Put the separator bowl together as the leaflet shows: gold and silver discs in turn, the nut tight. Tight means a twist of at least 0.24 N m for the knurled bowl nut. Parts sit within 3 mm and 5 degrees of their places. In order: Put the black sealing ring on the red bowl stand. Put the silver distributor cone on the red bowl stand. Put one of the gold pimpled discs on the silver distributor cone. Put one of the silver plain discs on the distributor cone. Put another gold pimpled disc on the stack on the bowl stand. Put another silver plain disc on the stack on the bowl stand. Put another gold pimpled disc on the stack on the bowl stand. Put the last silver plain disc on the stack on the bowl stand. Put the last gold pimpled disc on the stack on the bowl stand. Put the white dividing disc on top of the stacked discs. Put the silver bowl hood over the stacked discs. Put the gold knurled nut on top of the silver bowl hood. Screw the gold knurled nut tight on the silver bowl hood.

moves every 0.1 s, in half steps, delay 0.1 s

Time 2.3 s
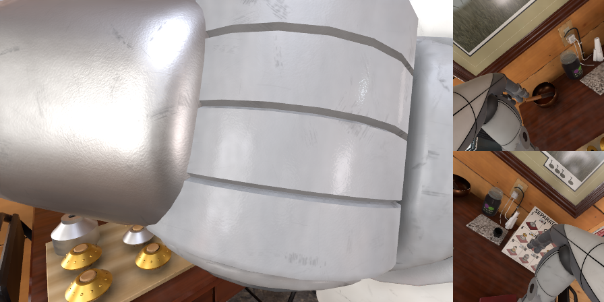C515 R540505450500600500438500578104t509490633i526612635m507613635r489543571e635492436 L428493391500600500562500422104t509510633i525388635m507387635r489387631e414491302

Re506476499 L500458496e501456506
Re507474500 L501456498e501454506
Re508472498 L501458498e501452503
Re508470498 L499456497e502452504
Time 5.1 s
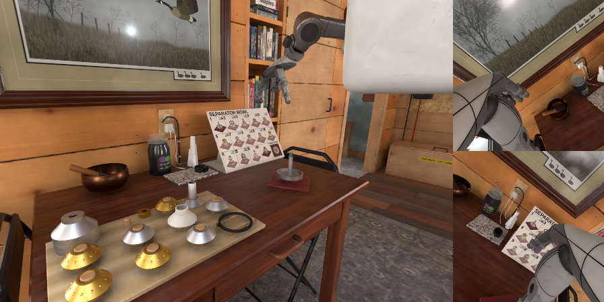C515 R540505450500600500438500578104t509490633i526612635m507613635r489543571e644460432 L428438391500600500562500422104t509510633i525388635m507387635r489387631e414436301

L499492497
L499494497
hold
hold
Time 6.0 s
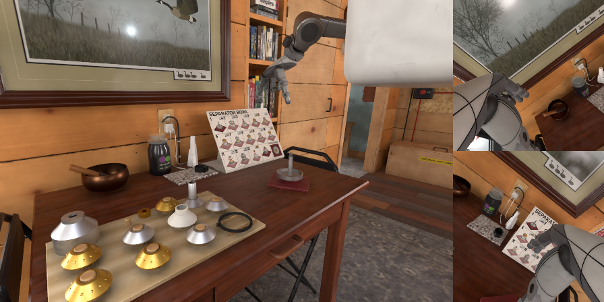C515 R539506449499600498438501578104t509490633i526612635m507613635r489543571e644460432 L428436391500600500562500422104t509510633i525388635m507387635r489387631e414435301

R480522430469498511500e492506502
R478526412458500513500e494512501
R475522394450502515500e494514501
R473514378440504516500e492514502
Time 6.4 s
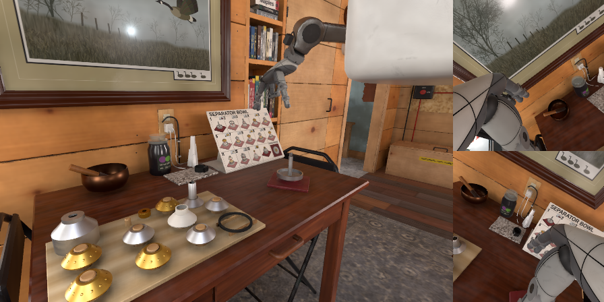C515 R535510433492596475436515576104t509490633i526612635m506613635r489543571e643462432 L428436391500600500562500422104t509510633i525388635m507387635r489387631e414435301

R472504366430508517500e490518501
R471492360419512515500e492516502
R473478361409518513500e491520499
R471462372402526508500e494522498
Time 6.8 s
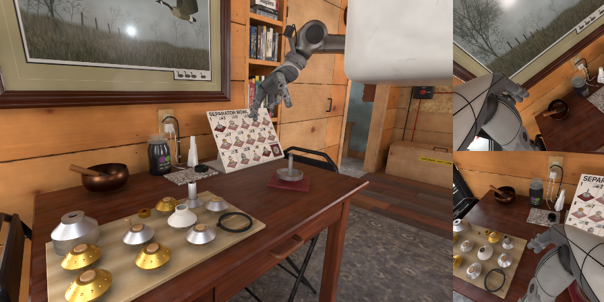C515 R529509404480571433438544565104t509490633i526612635m506613635r489543571e642465432 L428436391500600500562500422104t509510633i525388635m507387635r489387631e414435301

R468448387395534501500e494524498 L502502497
R464438408387542494500e495528497
R459438438383548487500e496532495
R449442472380554480500e494534494
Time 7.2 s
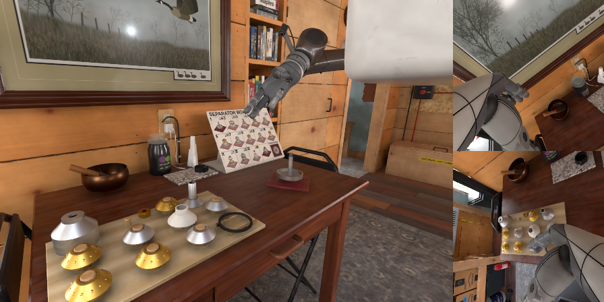C515 R521496382459510410452582531104t509490633i526612635m506613635r489543571e641470432 L428436391500600500562500422104t509510633i525388635m507387635r489387631e414435301

R434448510377562473500e487540494
R419458548371570467500e483548494
R410476580366576464500e474558493
R411504602365578459500e465564492
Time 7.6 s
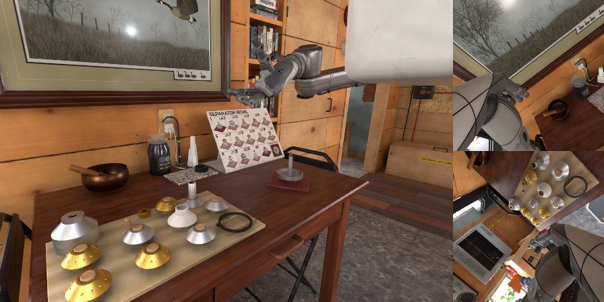C515 R505483388422458453470590468104t509490633i526612635m506613635r489543571e637479430 L428436391500600500562500422104t509510633i525388635m507387635r489387631e414435301

R418534609367578455500
R431554601373576454500e451570488
R450576577379570451500e448568485
R469598544384562447500e446566484
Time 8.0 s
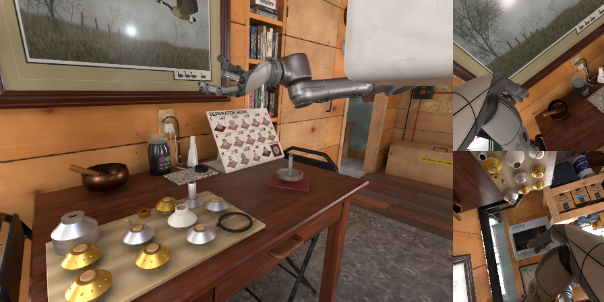C515 R488490413408481533462545420104t509490633i526612635m506613635r489543571e628493428 L428436391500600500562500422104t509510633i525388635m507387635r489387631e414435301

R488612511391556444500e445562482
R501614479399548442500e444556480
R514610452407540441500e446548480
R524598432416532442500e448544481
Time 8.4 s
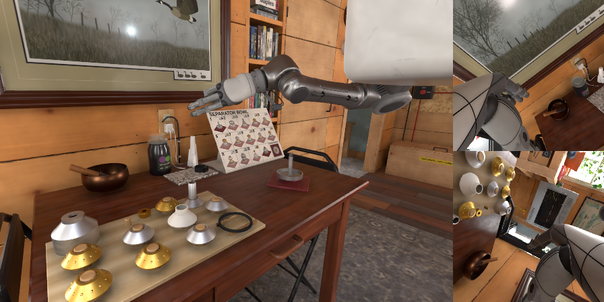C515 R487515415430549553440502420104t509490633i526612635m506613635r489543571e619505423 L428436391500600500562500422104t509510633i525388635m507387635r489387631e414435301

R533582419425526442500e453538481
R540566412436520445500e454532482
R542550413448514448500e458524485
R542536420456510453500e461520487
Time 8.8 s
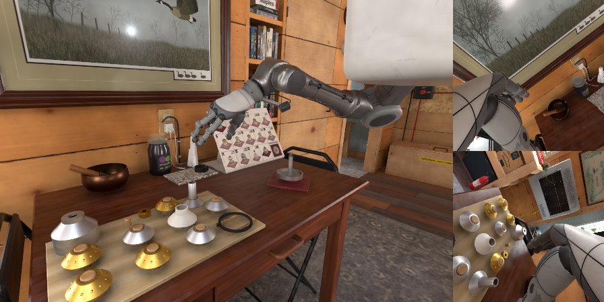C515 R495533398466590527426492433104t509490633i526612635m506613635r489543571e611513418 L428436391500600500562500422104t509510633i525388635m507387635r489387631e414435301

R540524431465506458500e466516490
R535516442472504466500e469512492
R529510455480502473500e475508494
R522506469486500481500e481504497
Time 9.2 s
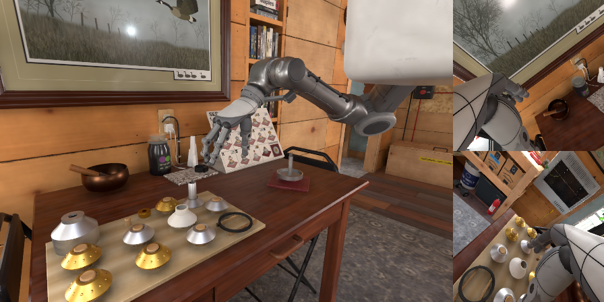C515 R504538383493600505421498438104t509490633i526612635m506613635r489543571e606517415 L428436391500600500562500422104t509510633i525388635m507387635r489387631e414435301

R512502481490500489500e486502500
R505502492496500495500
hold
hold
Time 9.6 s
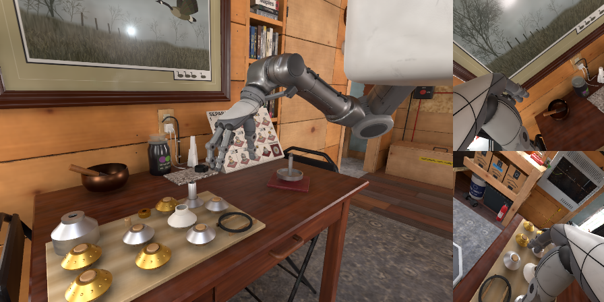C515 R506539380500600500421500438104t509490633i526612635m506613635r489543571e605518415 L428436391500600500562500422104t509510633i525388635m507387635r489387631e414435301

hold
hold
hold
R503502499
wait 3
R501522498t500502501i500499500
R501544498t500507502i500497501m500497500
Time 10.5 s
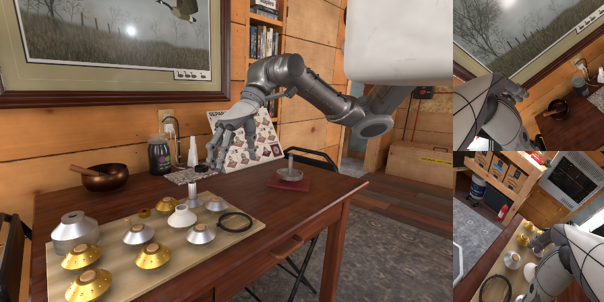C515 R506539380500600500421500438104t509490633i526612635m506613635r489543571e605518414 L428436391500600500562500422104t509510633i525388635m507387635r489387631e414435301

R504568498t500502501i500498501m500499500
R504582498t500501500i500498500m500499500
R503592499t499505501i500496501m500497501r500501499
R501594498t500498499i500501499m500499500r500501500
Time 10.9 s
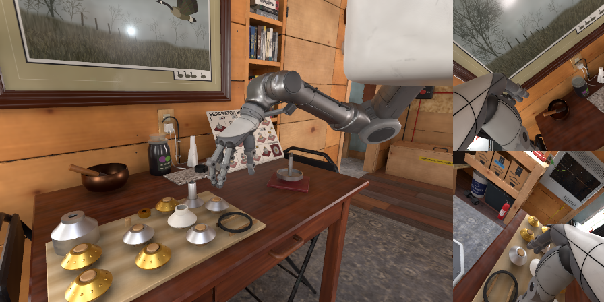C515 R506553380500600500422500438099t509493634i526607636m506611635r489543571e609523409 L428436391500600500562500422104t509510633i525388635m507387635r489387631e414435301

R501588498
R502578497e507520471
R503558499t500498500e502516478
R503542499
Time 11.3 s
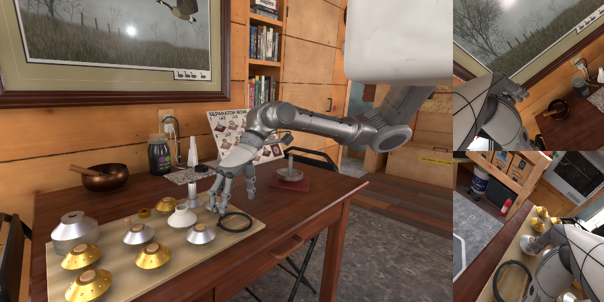C515 R506570380500600499422500438099t509492633i525605637m506610635r489544571e611527403 L428436391500600500562500422104t509510633i525388635m507387635r489387631e414435301

R501522498
hold
hold
hold
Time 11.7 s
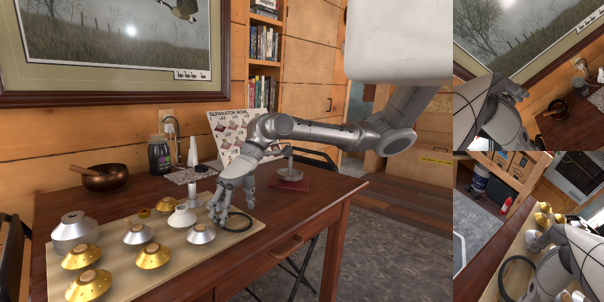C515 R506574380500600500422500438100t509492634i525605637m506610635r489544571e611528402 L428436391500600500562500422104t509510633i525388635m507387635r489387631e414435301

R502514501
R501526503
R501530503
R500524500
R503516499
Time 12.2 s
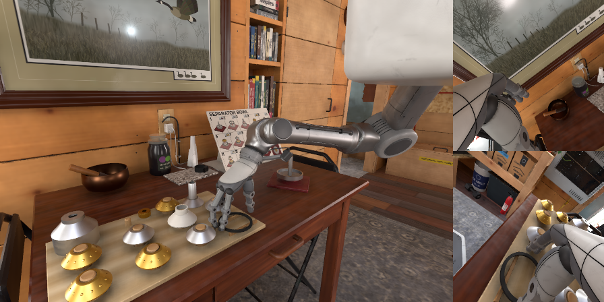C515 R506578380500600500422500438099t509492634i525605637m506610635r489544571e611529401 L428436391500600500562500422104t509510633i525388635m507387635r489387631e414435301

hold
hold
R500500500
hold
hold
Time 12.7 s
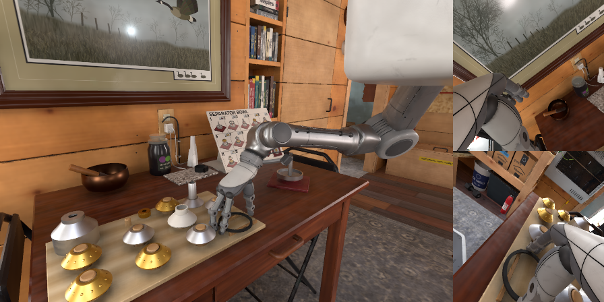C515 R506579380500600500421500438099t509492634i525605637m506610635r489544571e611529401 L428436391500600500562500422104t509510633i525388635m507387635r489387631e414435301

Rt501503500i500504498m500497500
Rt501507500i500501498m500493500
Rt502509500i500497498m500490500
Rt502510500i500495499m500489500
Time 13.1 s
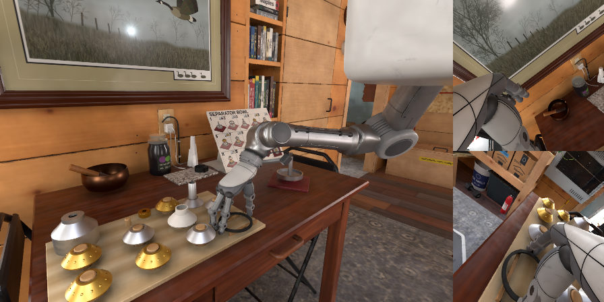C515 R506579380500600500421500438089t510499634i525604636m506604635r489544571e611529401 L428436391500600500562500422104t509510633i525388635m507387635r489387631e414435301

Rt502510500i500493499m500490500
Rt500499500m500501500
Rt500505501i500499500m500499500
Rt501512501i500498501m500496500r500500498
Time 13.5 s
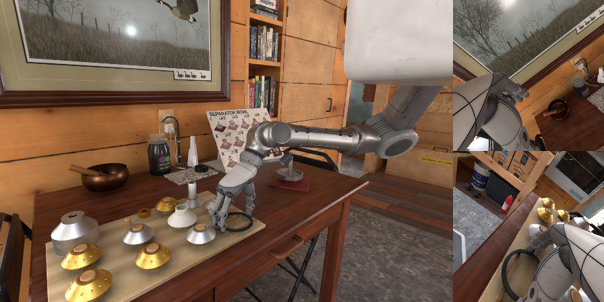C515 R506579380500600500421500438086t510498633i525600635m506602635r489544571e611529401 L428436391500600500562500422104t509510633i525388635m507387635r489387631e414435301

Rt501519501i500496501m500493500r500500497
Rt501517501i500493501m500492500
Rt500516501i499492501m500491500r500500497
Rt500515501r500500497
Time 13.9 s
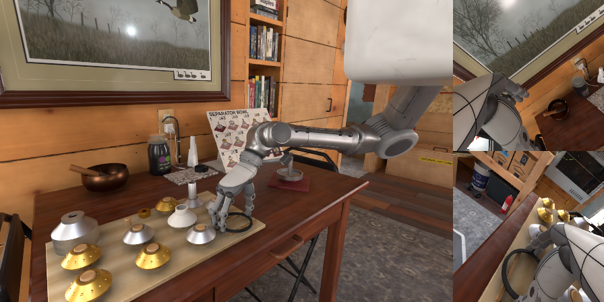C515 R506579380500600500421500438084t511502634i526602636m506602635r489544568e611529401 L428436391500600500562500422104t509510633i525388635m507387635r489387631e414435301

Rt500515500
Rt500516500r500501497
Rt500516500r500501497
R501490498t500516500
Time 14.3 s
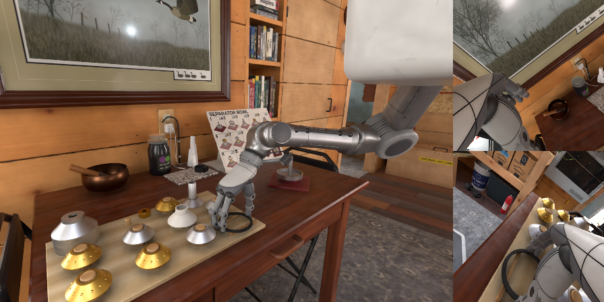C515 R506579380500600500421500438083t511502634i525601636m506602636r489545564e611529401 L428436391500600500562500422104t509510633i525388635m507387635r489387631e414435301

R501466498t500516500r500501497
R503444499t500516500
R503432499t500516500r500501498
R504434505500504500500t500516501r500501499
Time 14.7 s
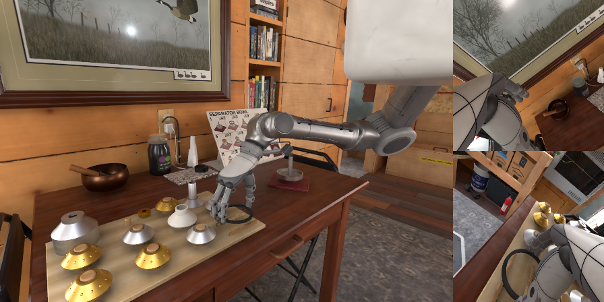C515 R506569380500600500421500438083t511502634i525601636m506602636r489546561e611526404 L428436391500600500562500422104t509510633i525388635m507387635r489387631e414435301

R512446515500512500500t500516501
R524462530501522498500t500516501
R536472544498532499500t500516500
R543478559500536500500t500516500e555494492
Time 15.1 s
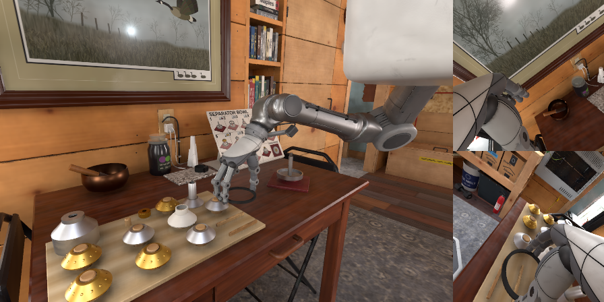C515 R510560386500600500413500450084t511502634i525601636m506602636r489547560e617524405 L428436391500600500562500422104t509510633i525388635m507387635r489387631e414435301

R551482566500536500500t500516500e560490491
R551486568501536498500t500516500e558488492
R549488567501536498500t500516500
R545490562500536500500t500516500
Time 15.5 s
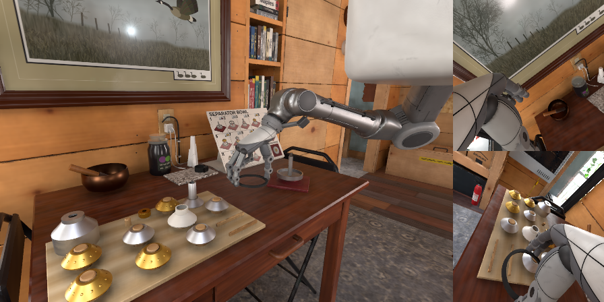C515 R520556400500600500403500474083t511502634i525601636m506602636r489547560e629523403 L428436391500600500562500422104t509510633i525388635m507387635r489387631e414435301

R547488561500538500500t500516501
R547490561501538498500t500516501
R547490561503538499500t500516501
R545490562503538499500t500516500
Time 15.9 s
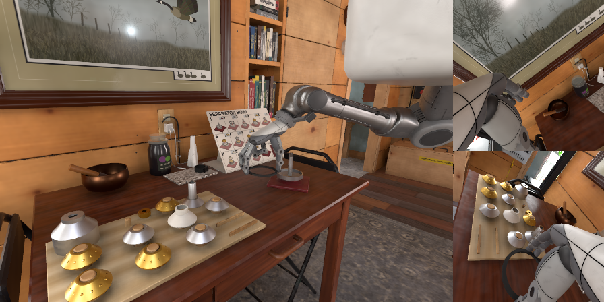C515 R530554413500600499400500501084t511502634i525601636m506602636r489547560e639521399 L428436391500600500562500422104t509510633i525388635m507387635r489387631e414435301

R545488562501538498500t500516500
R547488561501538498500t500516500e522498484
R547490561502538501500t500516500
R547490561502538501500t500516500
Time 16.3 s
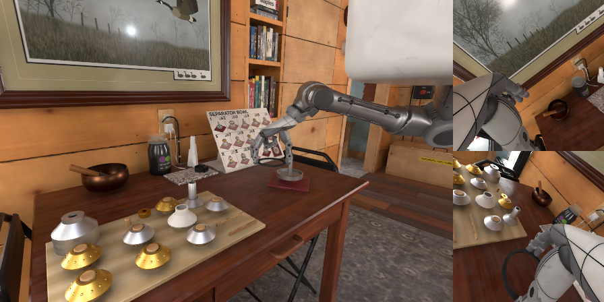C515 R539551426500600499404500528083t511502634i525601636m506602636r489547560e645520395 L428436391500600500562500422104t509510633i525388635m507387635r489387631e414435301

R545490562501538498500t500516500
R545490562501538498500t500516501
R545492562501538498500t500516501
R545492562501538498500t500516501
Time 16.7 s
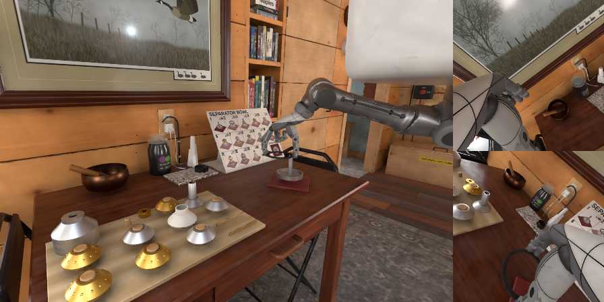C515 R548549439500600499415500552084t511502634i525601636m506601636r489547560e649520392 L428436391500600500562500422104t509510633i525388635m507387635r489387631e414435301

R545494560501538498500t500516500
R547496561501536498500t500516500
R547500561503534499500t500516500
R543506556503532499500t500516500
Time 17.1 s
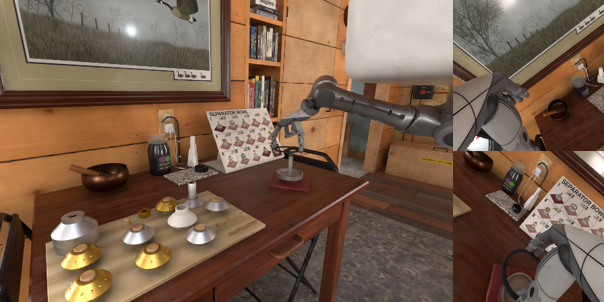C515 R558548452500600499431500572083t511502634i525601636m506602636r489547560e649520391 L428436391500600500562500422104t509510633i525388635m507387635r489387631e414435301

R531512541501528498500t500516500
R519512526501520498500t500516500
Rt500516500
Rt500516501
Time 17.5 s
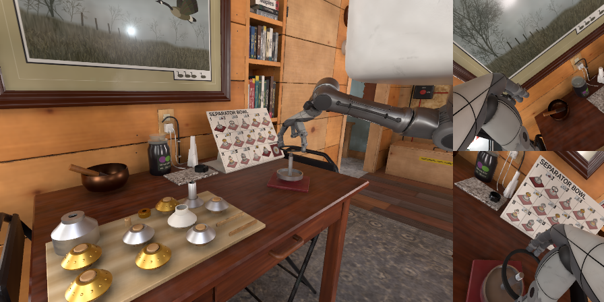C515 R562549459500600499442500582083t511502634i525601636m506602636r489547560e648522390 L428436391500600500562500422104t509510633i525388635m507387635r489387631e414435301

Rt500516501
Rt500516501
Rt500516500m501492499
Rt500516500
Rt500516500
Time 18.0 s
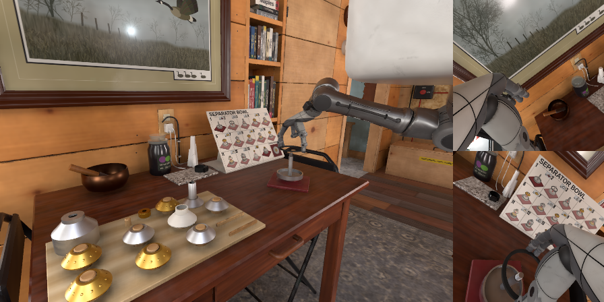C515 R562549459500600500442500581083t511502634i525601636m507602635r489547560e648522390 L428436391500600500562500422104t509510633i525388635m507387635r489387631e414435301

R499500497t500516501
Rt500515500
Rt500515500
Rt500516500
R499504497t500516500
R502522497499502502500t500516500
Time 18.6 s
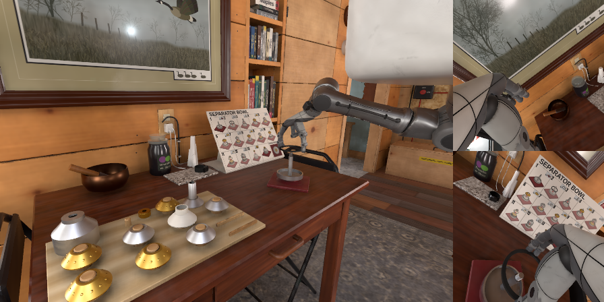C515 R562549459500600500442500581084t511502634i526601636m507602635r489547560e648522390 L428436391500600500562500422104t509510633i525388635m507387635r489387631e414435301

R502544497497502505500t500516500
R502564497t500516501
R502574497t500516501
R502572497t500516501
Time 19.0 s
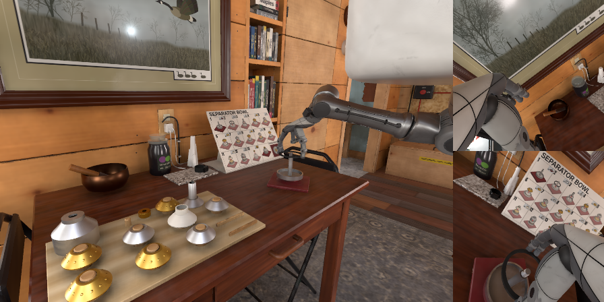C515 R562559458498600498442501582084t511502634i526601636m507602635r489547560e647525385 L428436391500600500562500422104t509510633i525388635m507387635r489387631e414435301

R501558498t500516500
R499544497t500516500
R501532498t500516500
R502520497t500516500
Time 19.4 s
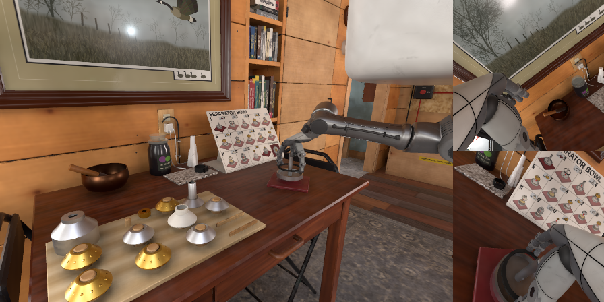C515 R562570458498600498442500582083t511502634i526601636m507602635r489547560e646528382 L428436391500600500562500422104t509510633i525388635m507387635r489387631e414435301

Rt500516500
Rt500515500m500492500
Rt500515500
Rt500511500i500495500m500493500
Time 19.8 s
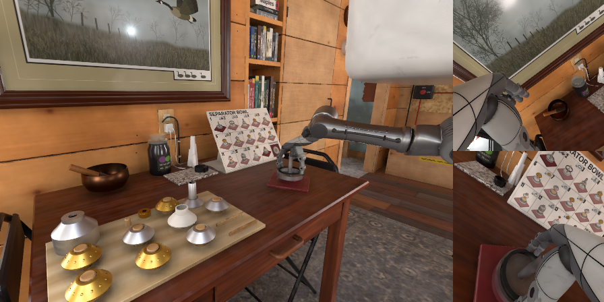C515 R562571458498600499443500582084t511502634i526601636m507602635r489547560e645528381 L428436391500600500562500422104t509510633i525388635m507387635r489387631e414435301

Rt500504500i500498500m500498500
R501500498t500500501i500501500m500501500
Rt500499500
R500498500i500501500m500501500
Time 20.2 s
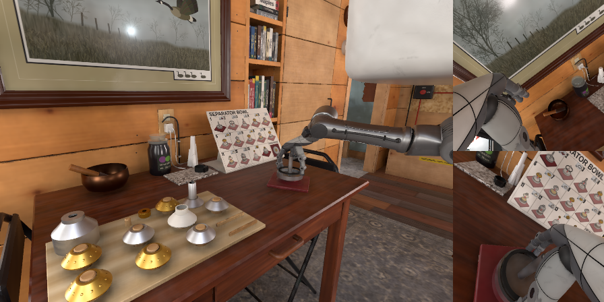C515 R562571458498600498443500582087t510500634i526603635m507603635r489547560e646528381 L428436391500600500562500422104t509510633i525388635m507387635r489387631e414435301

Rt500499500i500501500m500501500
Rt500498500i500503500m500503500
Rt499495500i500505500m500504500r500499503
Rt499496500i500503500m500503500r500499506
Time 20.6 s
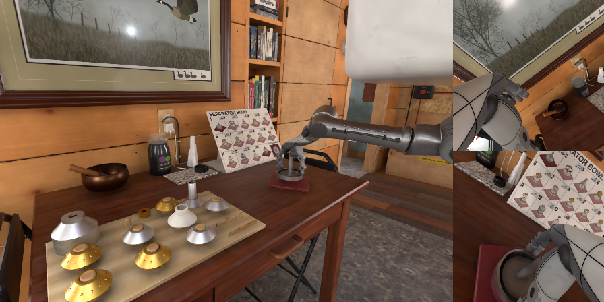C515 R562571458498600498443500582092t510497633i526606635m507606635r489546561e646528382 L428436391500600500562500422104t509510633i525388635m507387635r489387631e414435301

R499496497t501504500i500498500m500497500r501497511
R499476497t501509500i500493500m500492500
R501450498t502512500i500490500m500489500
R500422500t502511500i500489500m500489500r500500501
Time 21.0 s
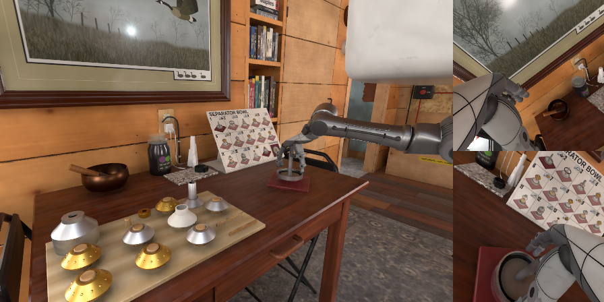C515 R562566458498600499443500582080t511504634i526600636m507599635r490543572e646527383 L428436391500600500562500422104t509510633i525388635m507387635r489387631e414435301

R493404496500498500500t502511501i500489500m500489501
R470406483500496500500t502511501i500489500m500489501
R446422470500494500500t501504500i500495500m500495500
R421458456498492499500t500502500i500495500m500495500
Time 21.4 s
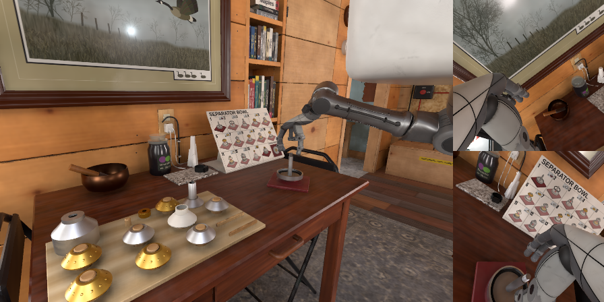C515 R557548455498600499441499581055t513516634i526587636m507587636r490544571e645523390 L428436391500600500562500422104t509510633i525388635m507387635r489387631e414435301

R405488448498490499500t500502500i500496500
R399506447500490500500t500502500i500498500m500498500
R398512444500490500500t500508499i499496500m500496499r500500498
R400514445500490500500t500501500i500499500m500499500r499500500
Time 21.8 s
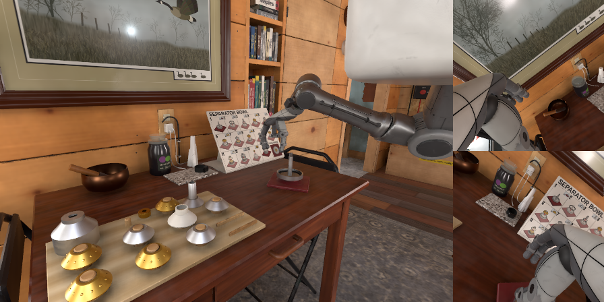C515 R537548445499600499436500577050t513518634i526584636m507584635r490544571e631528393 L428436391500600500562500422104t509510633i525388635m507387635r489387631e414435301

R398512444500490500500
R400512445500490500500r500500501
R400512445502488501500
R400512445502488501500
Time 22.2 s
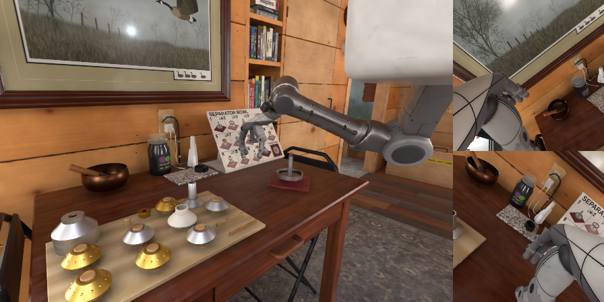C515 R516550434499600499430500572049t513518634i526583636m507583636r489544571e614533394 L428436391500600500562500422104t509510633i525388635m507387635r489387631e414435301

R401512443500490500500
R401512443500490500500
R401512446500490500500
R401512446502490501500
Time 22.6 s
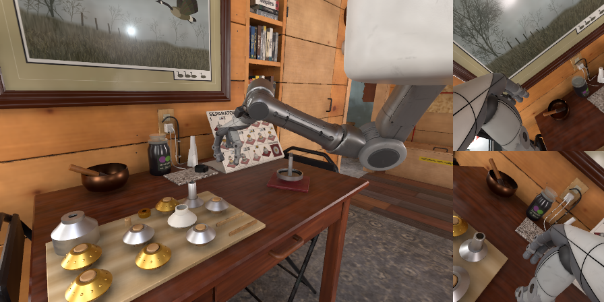C515 R496552423500600499425501566049t513518634i526583636m507583636r489544571e596534392 L428436391500600500562500422104t509510633i525388635m507387635r489387631e414435301

R401514446502492501500e413494494
R409522449502492501500
R423528458500490500500e440486504
R450534470e469482518
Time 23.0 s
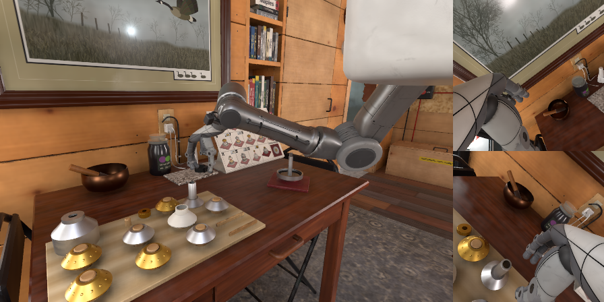C515 R477556413501600500421501562049t513518634i526583636m507583636r489544571e581533391 L428436391500600500562500422104t509510633i525388635m507387635r489387631e414435301

R478534486e489488517
R498524496e500496507
R503510499
hold
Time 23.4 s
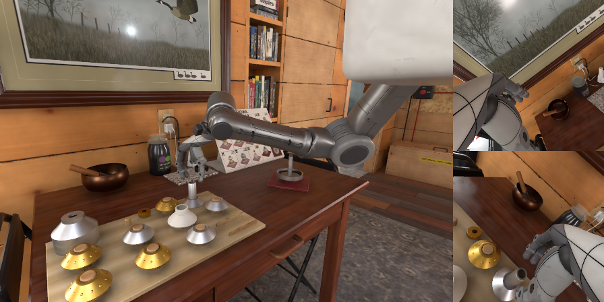C515 R473561411501600500421501561049t513518634i526583636m507583636r489544571e579532392 L428436391500600500562500422104t509510633i525388635m507387635r489387631e414435301

hold
hold
hold
R503502502
R505502503
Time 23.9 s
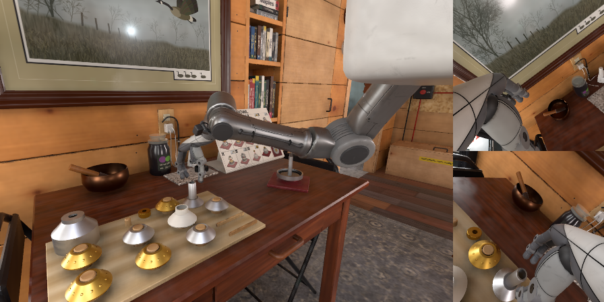C515 R473561411501600500421501561049t513518634i526583636m507583636r489544571e580532392 L428436391500600500562500422104t509510633i525388635m507387635r489387631e414435301

hold
hold
hold
R501518498t501504500i500496500m500496500
